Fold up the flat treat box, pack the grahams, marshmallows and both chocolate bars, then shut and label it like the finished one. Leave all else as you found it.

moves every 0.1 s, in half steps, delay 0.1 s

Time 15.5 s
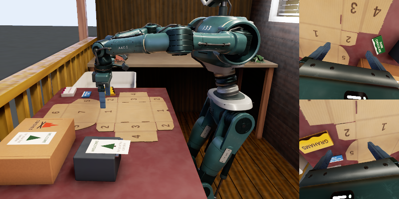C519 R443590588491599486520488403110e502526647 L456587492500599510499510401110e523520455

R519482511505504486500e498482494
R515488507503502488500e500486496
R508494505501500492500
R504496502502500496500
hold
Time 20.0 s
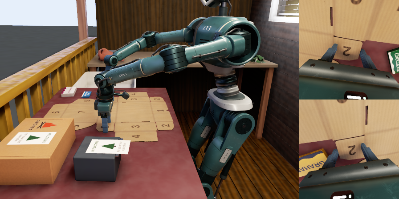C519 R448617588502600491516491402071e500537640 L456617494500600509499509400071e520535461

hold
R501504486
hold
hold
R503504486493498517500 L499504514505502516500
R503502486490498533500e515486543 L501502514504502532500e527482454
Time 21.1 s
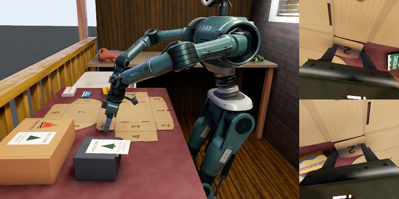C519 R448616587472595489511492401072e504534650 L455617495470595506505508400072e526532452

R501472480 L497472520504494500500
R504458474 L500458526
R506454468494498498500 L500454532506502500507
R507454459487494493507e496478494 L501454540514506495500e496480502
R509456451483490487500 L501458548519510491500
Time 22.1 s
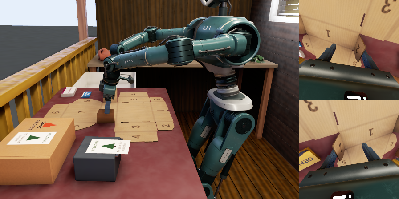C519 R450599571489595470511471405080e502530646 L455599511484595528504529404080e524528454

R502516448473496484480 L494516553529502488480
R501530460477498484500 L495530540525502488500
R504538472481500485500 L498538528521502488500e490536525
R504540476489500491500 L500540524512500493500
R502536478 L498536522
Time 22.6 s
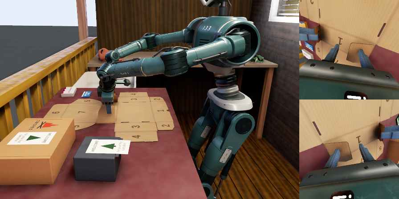C519 R452605560503587451507450413060e501540640 L455606522496587549507549413060e521538460

R501530482 L499530518
R501524488 L499524512
R502518494 L499518508
R500510498e498498496 L500510502
R500492504502500500500 L500492494498500500500
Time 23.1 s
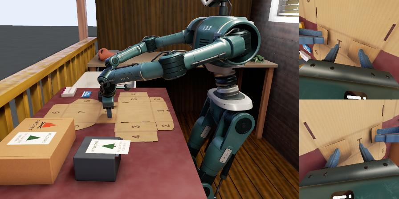C519 R452611557503587450507450413060e500544636 L455611526496587549507549413060e520542464

R499470514508500499510 L501470486492500499510
R498452528518500501500 L502452472482500497500
R497446540526500502500 L505448460472500498500
R496462558534500504500 L506462441466500498500e497444492
R497480574536500503500 L511480427464500497500e499450492
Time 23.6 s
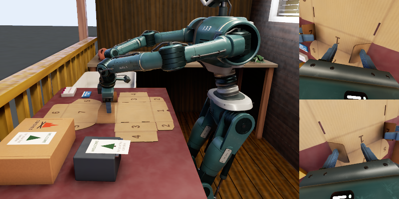C519 R451601563503593464507464407070e499536638 L455602519497594535508535407070e519534462

R515498573534500502500 L527498430468500496500
R538510561528500502500 L548510444472500496500
R567516545518500501500e517480543 L574514465482498497500
R589514534510502499500 L593514479490498499500
R598514531504504500500 L601514485496498500500
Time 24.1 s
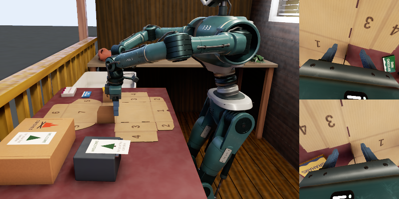C519 R461602580501599488508488401070e501528645 L468602505499599511509511401070e523524456

R598516531500504500500 L603518485500496500500
R597516533500504498500 L601516485500494498500
R599516533500506498500e536496554 L601516483500494498500e553494452
R599516533500506498500 L601516483500496498500
R596514531500504498500 L601514483500496498500
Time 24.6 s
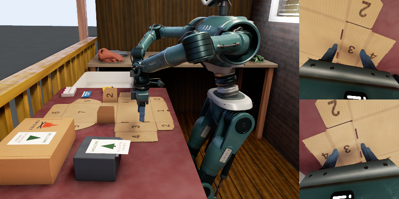C519 R488606588500599489503489401070e510527660 L495607500498599510513510401070e536523441

R588514530500504498500 L593512485500496500500
R578514527500504500500 L581514486500496500500
R555510518 L558510492500496498500
R533506512 L536506495
R514502505502502498500 L516504497
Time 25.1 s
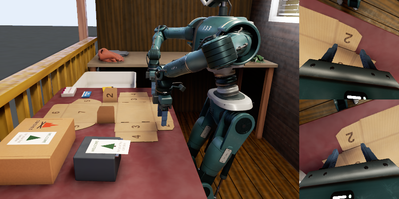C519 R507609595499599489500489401070e520529671 L516609497498599510517511402070e550525431

hold
R500500500500500500500
hold
hold
R502518498 L502516500
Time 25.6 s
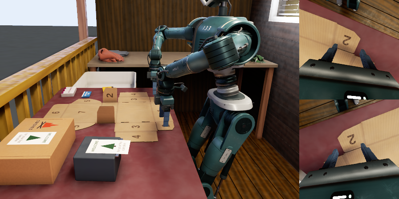C519 R509609595499599489499489401070e521529672 L517610497498599510517510402070e551525431

R504534496 L502532500
R504536496e489510489 L502536502e486510505
R500528498 L500530502
R500520494 L498520506
R501512490 L499512510
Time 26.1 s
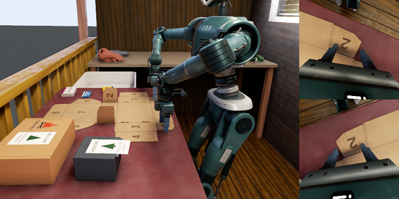C519 R509616595499599489499489401070e519532670 L517617497498599510517510402070e549527432

R501510488 L499510512
R503510484 L499510516
R503508482 L499508518
R503508480492500499507 L499508520508500501507
R503508482 L499508518
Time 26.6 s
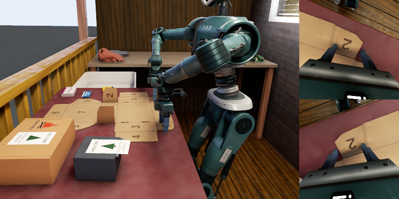C519 R509616594499600493499493400073e516532667 L517617498499600507517507402073e546528434

hold
hold
hold
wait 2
R501506488491502483500 L499506512511498485500
R499504488492502467500 L499504510514498469500
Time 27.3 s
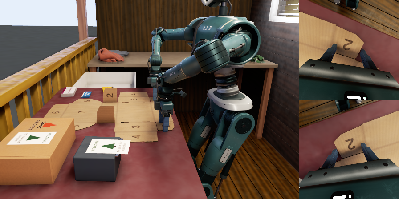C519 R509616593501600493500493400073e515533666 L517617499500600507517507402073e545528434

R499504490491500461500 L499502510515500461500
R499502492493498462500 L499502508513504463500
R505502492494486474500 L505502510510514477500
R509500491495474490500 L509500509505526492500
R509488489494478498500 L509488511504522498500e490492507
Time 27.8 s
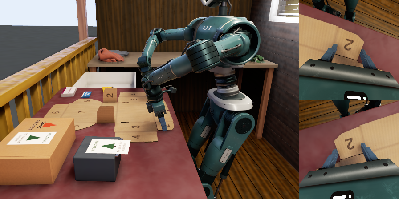C519 R509616592529595493503492400072e512533663 L517616499527596511513508401072e540529438

R507474487 L503472514e498484500
R503460482 L499460520e500480498
R502454474 L498454526506500502500e500482498
R503452464488502505500e498490494 L497452536513498507500e508482493
R503452454481506509500e505480508 L495454544519494513500
